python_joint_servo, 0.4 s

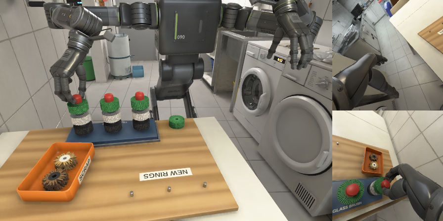R joints 113 86 -109 118 56 -78 75, 435 -462 167, 0 0 -100, 78 -63 0, 20, tips 15 29 124, 24 65 125, 6 64 125, -10 43 56, -22 41 51. L joints 82 46 -56 119 59 -100 60, 481 183 260, 0 0 -100, -100 0 0, 96, tips 15 12 123, 21 -106 124, 4 -106 125, -13 -107 122, -28 -104 102. Torso joints 243. Base. Camera 1007 -305 421, -85 18 -49, 20 98 1
right.servo_j([1.974, 1.502, -1.894, 2.056, 0.970, -1.358, 1.304])
right.gripper.move(0.020)
right.move_thumb(0.015, 0.029, 0.124)
right.move_index(0.024, 0.065, 0.125)
right.move_middle(0.006, 0.064, 0.125)
right.move_ring(-0.010, 0.043, 0.056)
right.move_little(-0.022, 0.041, 0.051)
left.servo_j([1.440, 0.808, -0.970, 2.077, 1.037, -1.752, 1.040])
left.gripper.move(0.096)
left.move_thumb(0.015, 0.012, 0.123)
left.move_index(0.021, -0.106, 0.124)
left.move_middle(0.004, -0.106, 0.125)
left.move_ring(-0.013, -0.107, 0.122)
left.move_little(-0.028, -0.104, 0.102)
torso.move(0.243)
base.move(0.000, 0.000, 0.000)

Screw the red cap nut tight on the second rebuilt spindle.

right.servo_j([2.029, 1.175, -2.024, 1.844, 1.170, -1.835, 2.220])
right.gripper.move(0.005)
right.move_thumb(0.017, 0.043, 0.120)
right.move_index(0.022, 0.058, 0.124)
right.move_middle(0.006, 0.056, 0.122)
left.servo_j([1.447, 0.810, -0.977, 2.077, 1.041, -1.749, 1.044])
